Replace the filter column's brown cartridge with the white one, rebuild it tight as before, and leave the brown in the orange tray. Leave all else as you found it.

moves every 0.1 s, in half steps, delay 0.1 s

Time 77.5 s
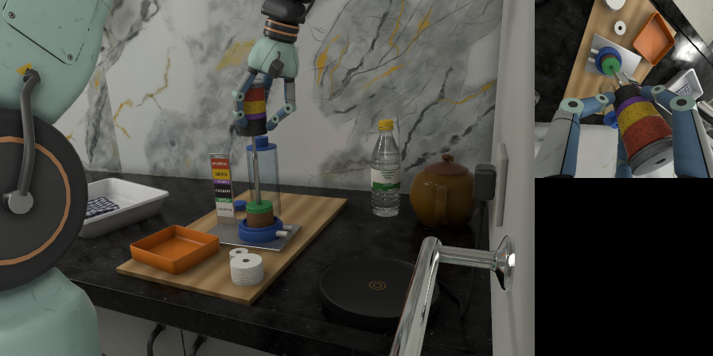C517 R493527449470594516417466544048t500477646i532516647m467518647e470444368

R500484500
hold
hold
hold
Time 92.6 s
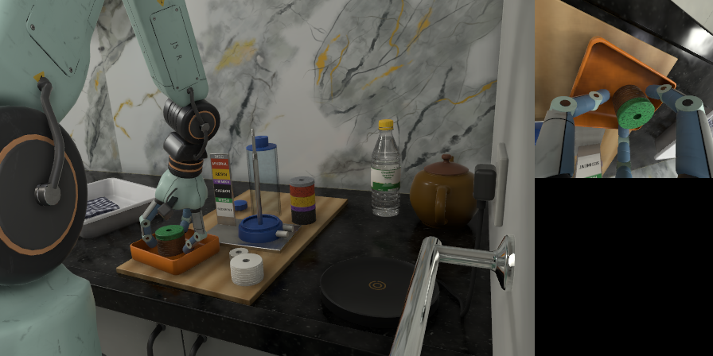C517 R449581437474595518424468557063t500468646i537522647m462522647e457450379

R488484509484500477500
R488486509483500474500
R488488509483500474500
R489492507482500476500
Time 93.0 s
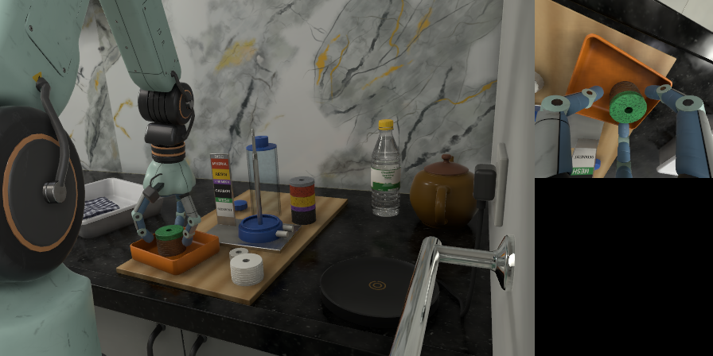C517 R446578438491599506420489560067t500459646i536521646m464521646e451449379

R493496505488500484500
hold
hold
hold
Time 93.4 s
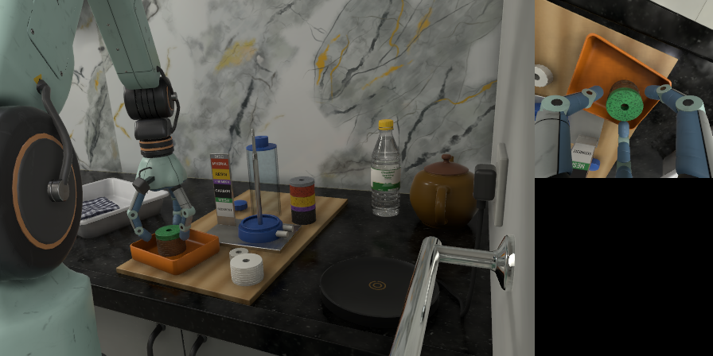C517 R445577439500600500420500560068t500459646i536521646m464521646e447450381

hold
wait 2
R499498502
R496498502
hold
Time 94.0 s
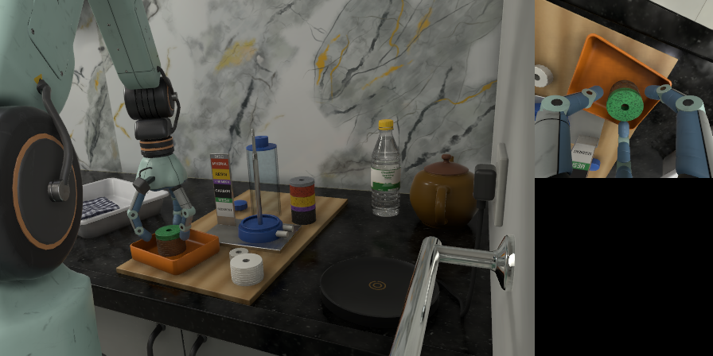C517 R445577439500600500420500560068t500459646i536521646m464521646e447450381

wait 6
Rt500504500i496498500m504498500
hold
Rt500504500i496498500
Rt500504500i496498500m504498500
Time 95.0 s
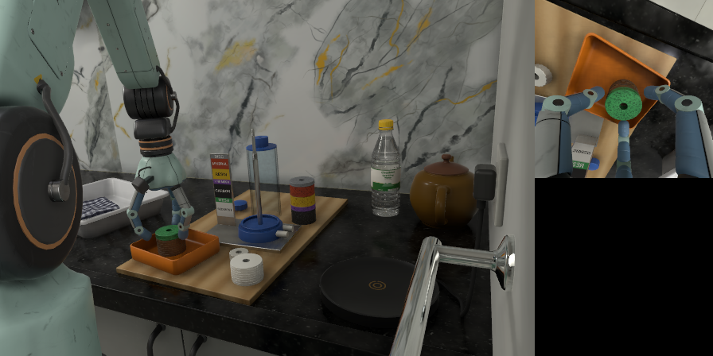C517 R445577439500600500420500560062t500461646i534520646m466519646e446450381

Rt500504500i496498500m504498500
Rt500504500i496498500m504498500
Rt500504500i496498500m504498500
Rt500504500i496498500m504498500
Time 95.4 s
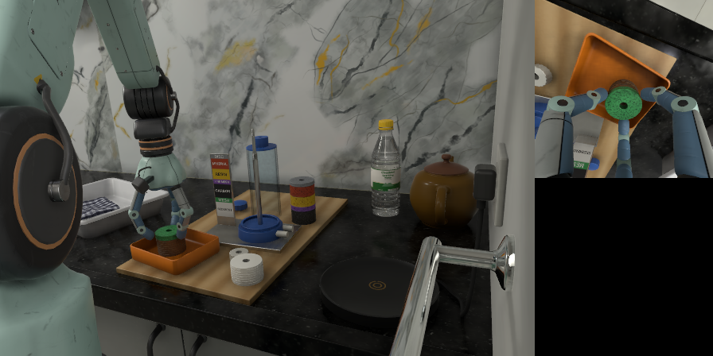C517 R445577439500600500420500560053t500466646i530518646m470517646e446450381

Rt500501500i496498500m501500500
Rt500502499i497498499m503498499
Rt500506498i492495497m508495497
Rt500510497i488493495m513492495
R500494500
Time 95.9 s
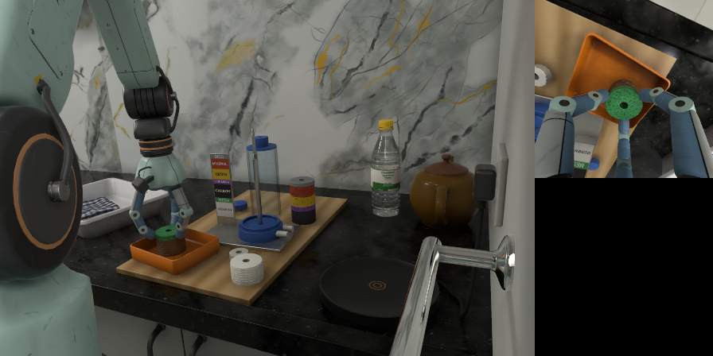C517 R445577439500600500420500560048t500468646i527516646m472516646e446450381

R500484500m512493496
R508476493
R523474484
R543478470500498500500
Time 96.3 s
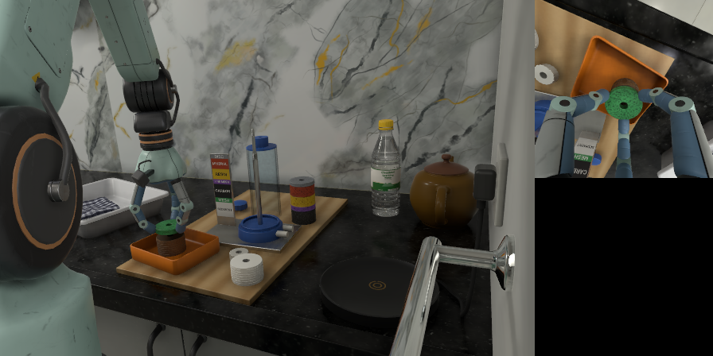C517 R446573438500600500420500560047t500468646i527516646m472516646e447449379

R561484455500496500500
R573490445500494500500
R581494441
R579498440498496499500
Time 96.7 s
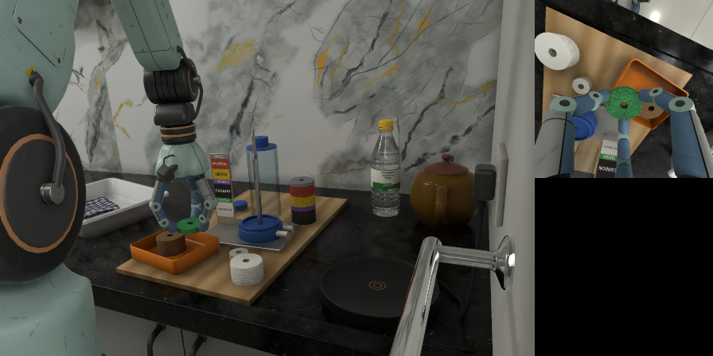C517 R460570428500600500418500557047t500468646i527516646m472516646e452443372

R579502440498494499500
R577508443
R570512448500496500500
R551516460
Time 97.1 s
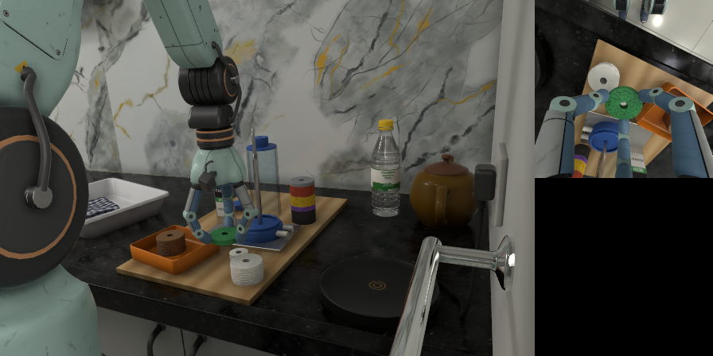C517 R477571415500600500416500555047t500468646i527516646m472516646e459440366

R532520477498498499500
R516518488
R506510497
hold
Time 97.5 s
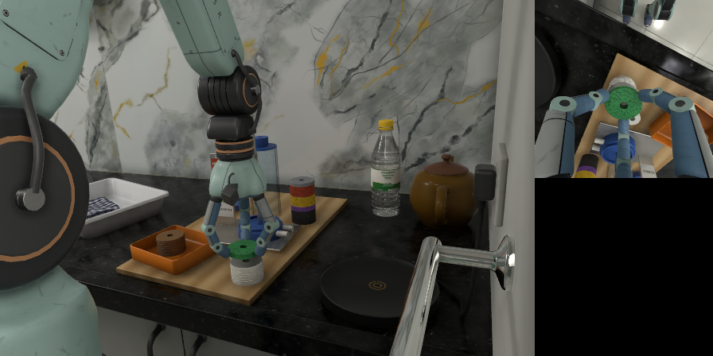C517 R484575410500600499416500554047t500468646i527516646m472516646e463441366

hold
hold
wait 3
R500506500
R503512499
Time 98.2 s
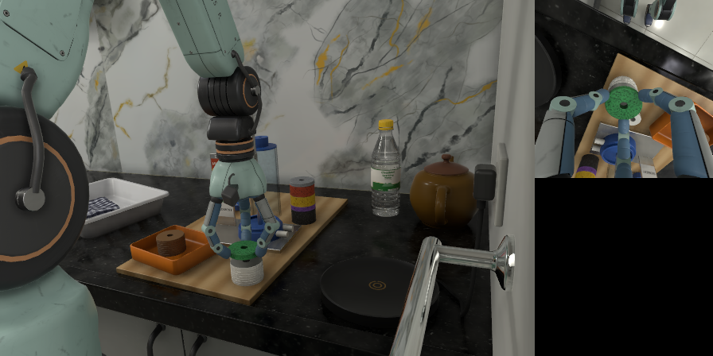C517 R484575410500600500416500554047t500468646i527516646m472516646e463441366

R503514499
R501512498
hold
R500502500
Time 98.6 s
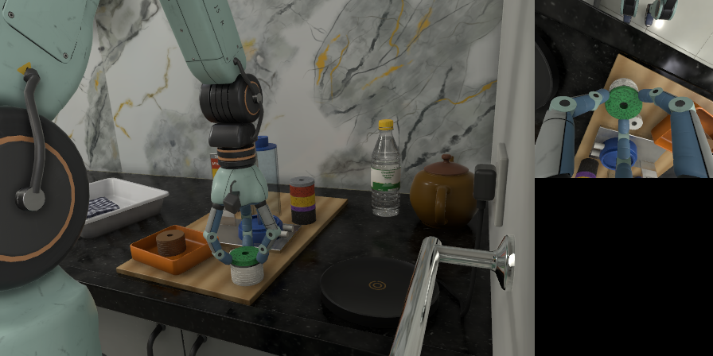C517 R484578410500600499416500554047t500468646i527516646m472516646e464443368

hold
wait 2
R500500500500496500500t500505499i495497499m506497499
R500500500500492500500t500501500i499500500m501500500
R500500500500490500500t500498500i502501500m498501500
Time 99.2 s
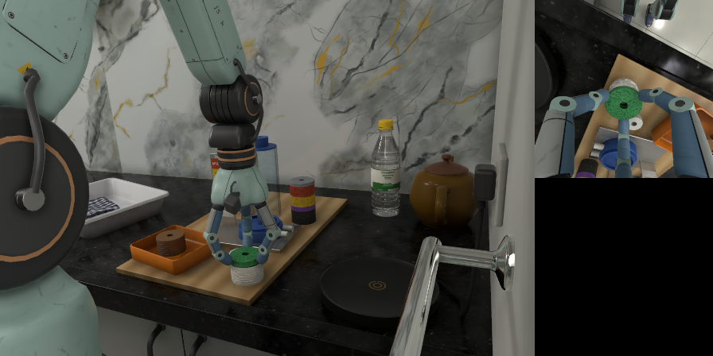C517 R484578410500600499415500553048t500468646i527516646m472516646e464443368

R501500498502490501500t500496500i503502500m497502500
R505504496507494511500t500489500i509505500m491505500
R511508493512500523500t500488500i511506500m490506500
R514510492515500530500
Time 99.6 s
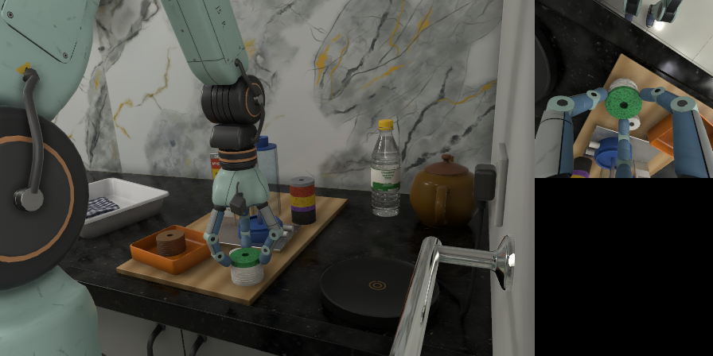C517 R484578410497600502412496547057t500463646i531518646m469518646e465443367

R514510492515500530500
R514510492515500530500
R515508495514500527500
R508506498510500515500
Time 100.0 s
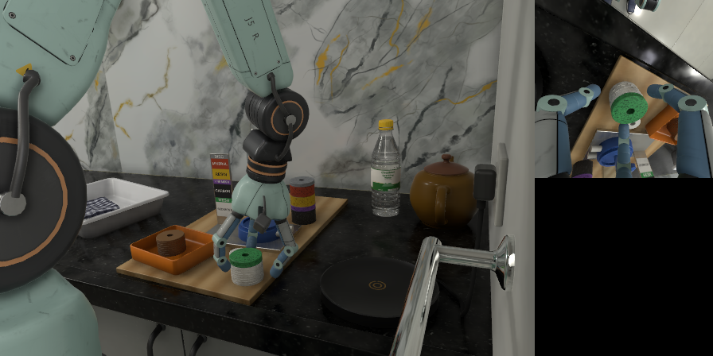C517 R487580408475596513416472545075t500454646i540523646m461523646e475446367

R503502499504500505500
hold
hold
Rt500509500
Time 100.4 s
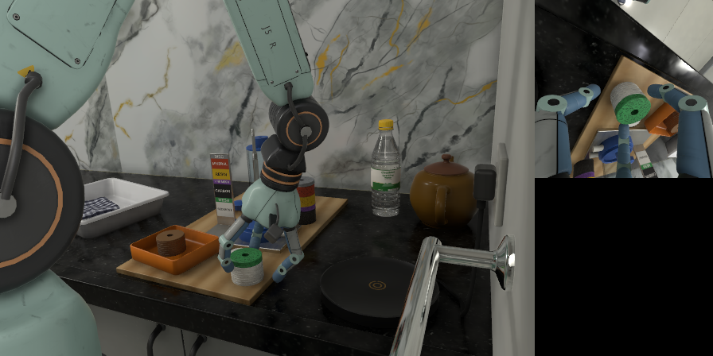C517 R488581408468593517418464544076t500454646i540523646m461523646e478447367

Rt500507501
Rt500507501
Rt500507501
Rt500508500
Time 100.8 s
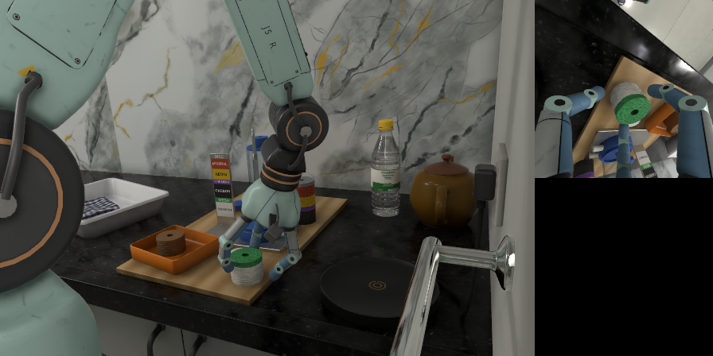C517 R488581408468593517418464544071t500461647i540523646m461523646e478447367

Rt500509500
Rt500509499
hold
hold
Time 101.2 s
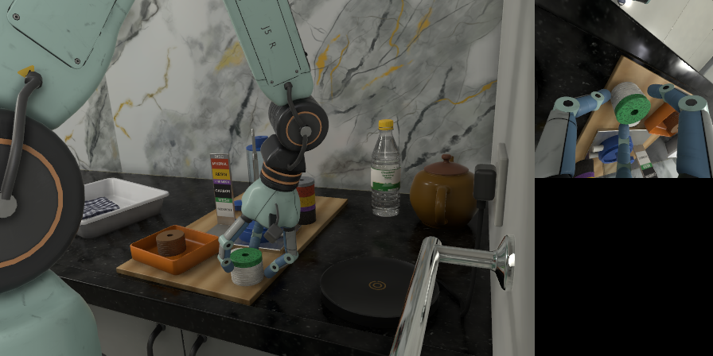C517 R488581408468593517418464544064t500471647i540523646m461523646e478447367

hold
R500504500t500501500
R500508500
hold
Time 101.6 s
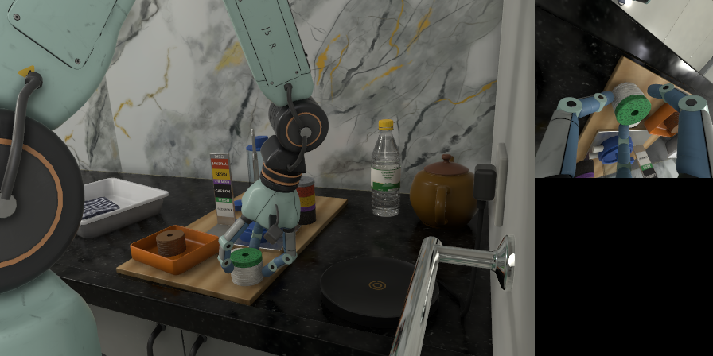C517 R488582408468593517418464544062t500475646i540523646m461523646e478447367

hold
hold
Rt500502500i495497500m505497500
hold
Ri495497500m505497500
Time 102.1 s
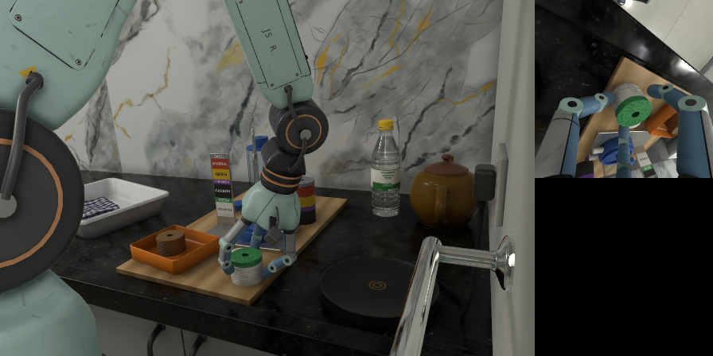C517 R488582408468593517418464544058t500476647i538522646m462522646e479448368

Ri495497500m505497500
Ri495497500m505497500
Ri495497500m505497500
Ri495497500m505497500
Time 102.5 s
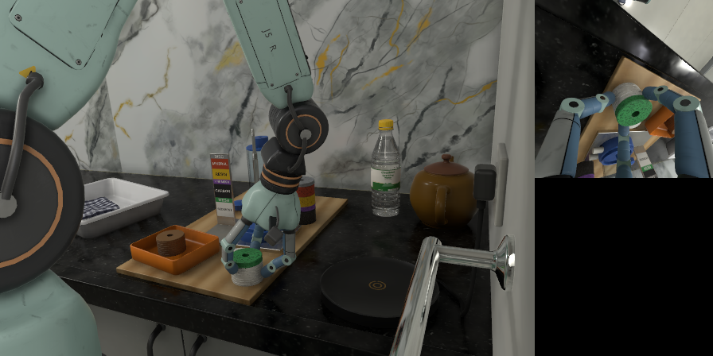C517 R488582408468593517418464544050t500477646i533519646m467519646e479448368

Ri495498501m505498501
Ri495499501
Ri494499500m507499500
Ri491498499m509498499
Ri490498498m510498498
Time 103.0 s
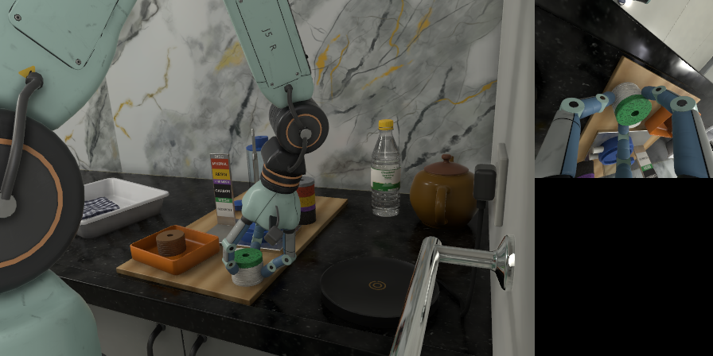C517 R488582408468593517418464544049t500477647i532518648m468518648e479448368

R500500500m510499498
R502488501
R501472503i490499498
R500450507
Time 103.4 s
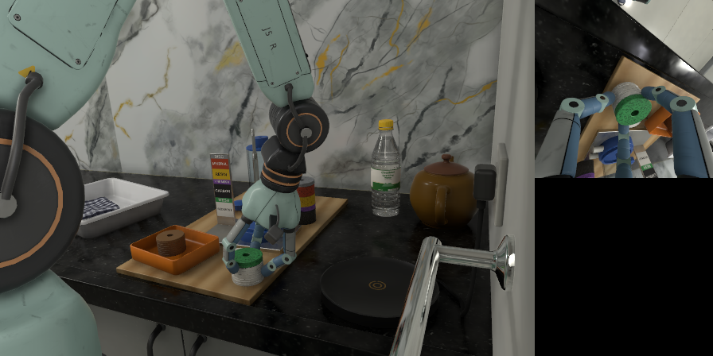C517 R488581408468593517418464544048t500477647i532518648m468518648e478447367

R502430513m510500498
R502410520i489500498
R503398527
R504392530
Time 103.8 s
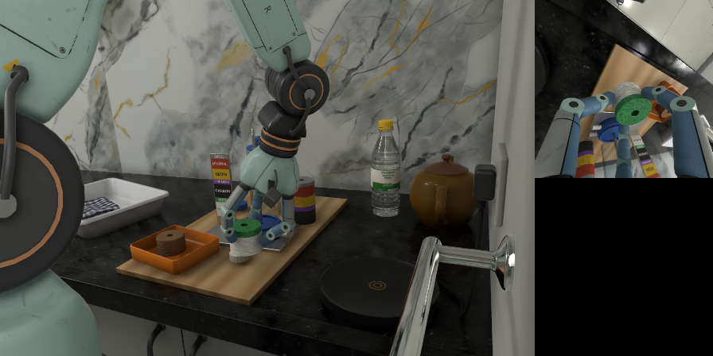C517 R489566411469593517418464544048t500477647i532518648m468519648e472440360

R504396530502500501500m510499498
R506396534
R505396540
R507404552
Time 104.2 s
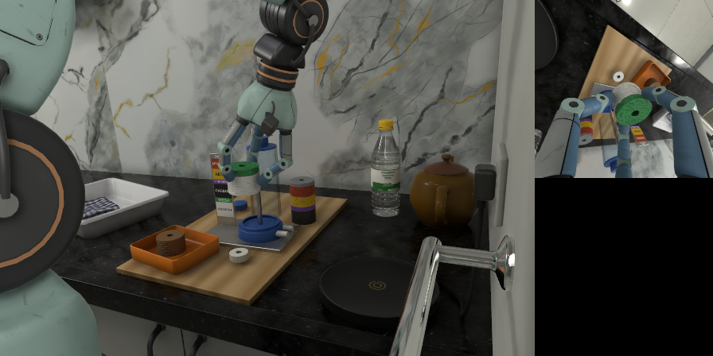C517 R489542417469593518418464544048t500477647i532519648m468519648e464434351

R508416562
R510440575
R510464582
R509486584
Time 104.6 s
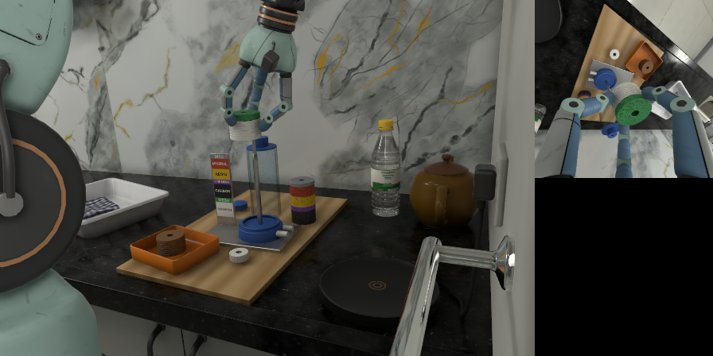C517 R491524430468593517418464544048t500477647i532519648m468519648e464435353

R509498579
R507502560
R505502540
R502502520
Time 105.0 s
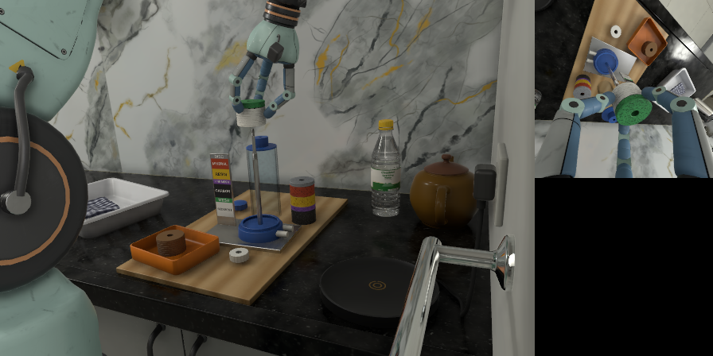C517 R493522448468593517418464544048t500477647i532519648m468519648e469443366

hold
hold
hold
hold
